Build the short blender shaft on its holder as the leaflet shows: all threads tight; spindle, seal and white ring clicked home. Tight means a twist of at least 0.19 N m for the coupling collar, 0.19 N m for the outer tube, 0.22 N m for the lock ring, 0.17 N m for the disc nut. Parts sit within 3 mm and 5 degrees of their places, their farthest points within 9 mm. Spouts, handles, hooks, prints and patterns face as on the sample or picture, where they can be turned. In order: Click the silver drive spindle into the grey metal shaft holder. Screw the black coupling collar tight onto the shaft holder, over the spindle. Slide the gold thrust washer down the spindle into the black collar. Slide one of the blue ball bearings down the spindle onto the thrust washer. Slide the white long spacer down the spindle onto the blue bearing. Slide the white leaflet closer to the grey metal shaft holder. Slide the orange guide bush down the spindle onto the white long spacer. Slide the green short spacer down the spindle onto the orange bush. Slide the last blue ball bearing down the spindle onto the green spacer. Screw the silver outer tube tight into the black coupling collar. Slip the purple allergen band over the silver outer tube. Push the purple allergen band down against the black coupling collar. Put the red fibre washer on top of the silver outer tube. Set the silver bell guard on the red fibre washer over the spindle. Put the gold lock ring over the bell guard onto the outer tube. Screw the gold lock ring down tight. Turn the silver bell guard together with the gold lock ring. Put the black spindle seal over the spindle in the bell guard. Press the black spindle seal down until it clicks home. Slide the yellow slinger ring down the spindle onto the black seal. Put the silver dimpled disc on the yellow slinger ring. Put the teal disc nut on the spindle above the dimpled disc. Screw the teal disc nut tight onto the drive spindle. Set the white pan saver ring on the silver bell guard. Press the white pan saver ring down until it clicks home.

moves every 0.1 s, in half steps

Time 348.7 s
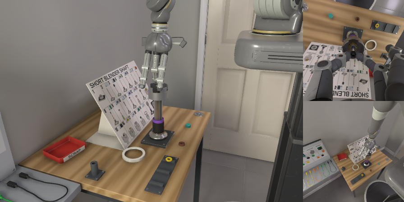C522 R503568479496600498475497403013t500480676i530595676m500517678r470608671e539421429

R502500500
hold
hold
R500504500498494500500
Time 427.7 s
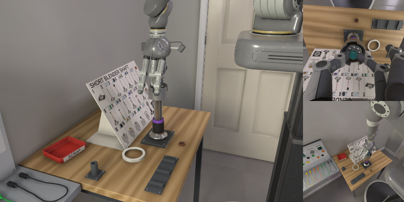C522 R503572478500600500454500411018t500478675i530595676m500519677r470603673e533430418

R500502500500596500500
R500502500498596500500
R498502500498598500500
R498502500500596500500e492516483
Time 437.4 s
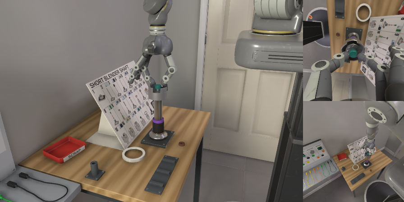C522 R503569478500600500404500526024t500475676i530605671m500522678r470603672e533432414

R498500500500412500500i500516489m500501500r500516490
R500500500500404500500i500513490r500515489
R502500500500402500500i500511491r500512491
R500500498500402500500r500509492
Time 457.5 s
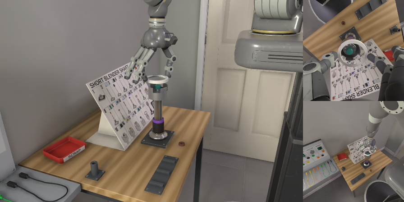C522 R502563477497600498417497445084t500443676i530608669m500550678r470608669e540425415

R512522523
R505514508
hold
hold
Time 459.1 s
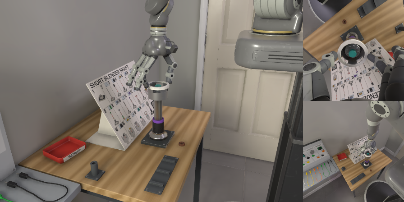C522 R502570478498600499416497446084t500443676i530608669m500550678r470608669e533429418

Rt500499500m500501500
Rt500498500m500502500
Rt500496500m500503500
Rt500496500m500504500
Rt500497500i500504498m500505500r500504498
Rt500501500i500510494m500504500r500510493
Rt500501500i500511492r500512491
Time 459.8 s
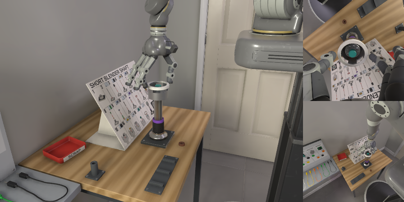C522 R502570478498600499416497446094t500439676i530612667m500556678r470613667e533429418

Ri500511492r500510492
R500498500i500508494r500507494
R500494500502500498500i500505496r500504496
R502490498502500496500i500502498r500503498
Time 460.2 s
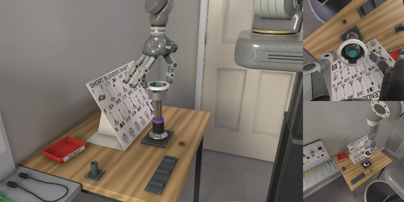C522 R502570478498600499416498446094t500440676i530623658m500557678r470623658e534429417

R502486498502500496500
R500486498i500503497
hold
R500498500
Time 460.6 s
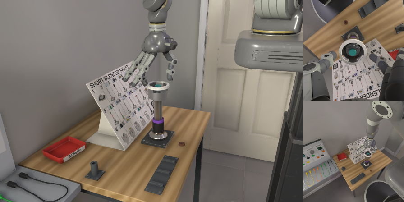C522 R503567478500600500416500446094t500440676i530622659m500557678r470625657e535429415

hold
Rt500508500i500503497m500492500
Rt500512500m500488500
hold
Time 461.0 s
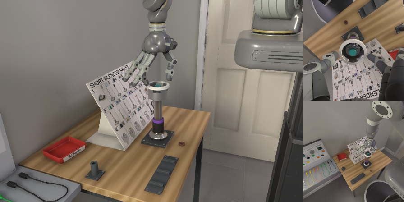C522 R503567478500600500416500446079t500447676i530622660m500549678r470625657e535429415

Rt500504500i500503497m500495500
Rt500504500m500497500
Ri500503497m500495499
Rt500511498i500501499m500483497r500497503
Rt500503499i500504497m500495499r500499500
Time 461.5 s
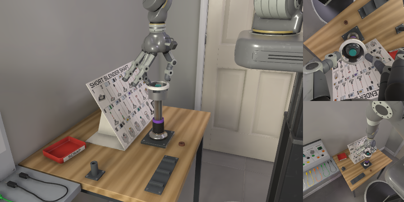C522 R503567478500600500416500446064t500453676i530620661m500540677r470624658e535429415

Rt500501500i500505496m500504501r500501499
Rt500497501r500502498
Ri500502498
hold
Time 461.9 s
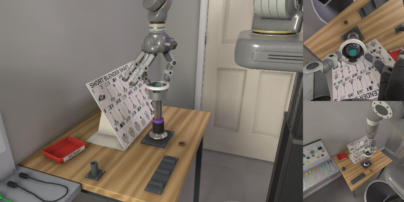C522 R503567478500600500416500446067t500454676i530623658m500544678r470624657e535429415

Ri500502498
R500504500
R500508500
R500512500
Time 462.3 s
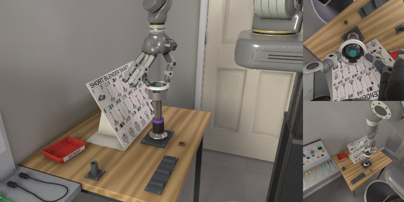C522 R503568478500600500416500446068t500453676i530623659m500544678r470624657e535429416

R500514500
R502518500
R502522500
R500526500
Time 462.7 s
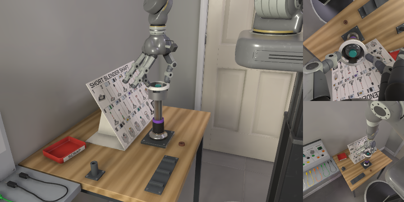C522 R503569478499600500416500446068t500453676i530623659m500544677r470624657e534430416

R500530500m500501501
R500530500500500498500m500501502
R500530500
Rm500500503
hold
Rm500500504
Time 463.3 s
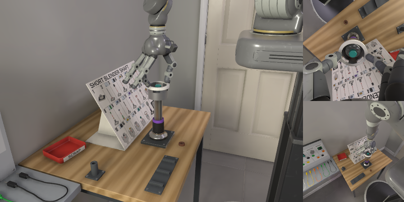C522 R503569478500600500416500446068t500454675i530623659m500545676r470624657e533430416

R500524500
R500512500t500499502m500500504
R500502500
R502492500m500501503
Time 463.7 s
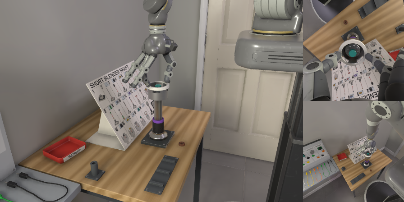C522 R503568478500600500416500446068t500453677i530623659m500544679r470624657e534429416

R502490500
Rm500501500
R500496502t500501499m500499498
hold
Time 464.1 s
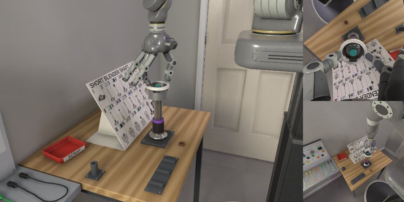C522 R503567478500600500416500446068t500453677i530623659m500544679r470624657e535429416

R500500500m500500498
R500496498t500492499m500508499
R500484500t500484500m500516500
R506464497m500515500
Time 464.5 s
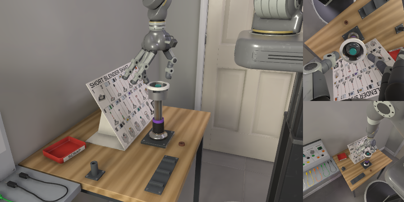C522 R503564478500600500416500446086t500445676i530623659m500554679r470624657e537428415

R516442495e549472482
R529434489e564466478
R543440482e575460483
R545454484
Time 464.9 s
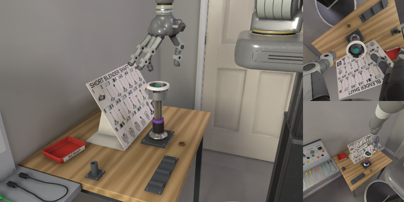C522 R510551475500600500416500446099t500438676i530623659m500560678r470625657e551420412

R533470489
R517486492
R506496497
hold
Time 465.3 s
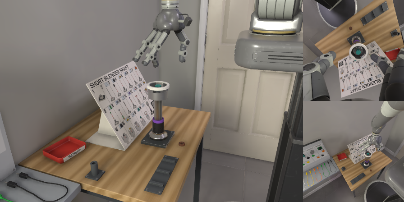C522 R513548474500600500416500446099t500438676i530623659m500560678r470625657e558417411

hold
hold
hold
hold
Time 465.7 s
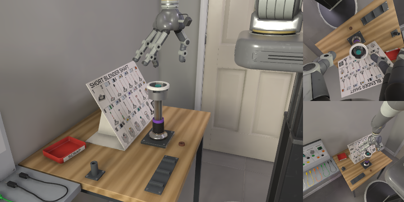C522 R514548474500600500416500446099t500438676i530623659m500560678r470625657e557417411

hold
hold
hold
hold
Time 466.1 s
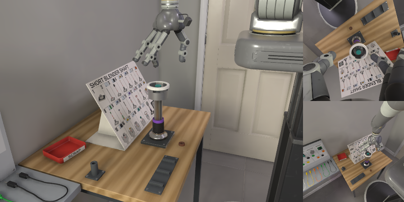C522 R514548474500600500416500446099t500438676i530623659m500560678r470625657e557417411

done
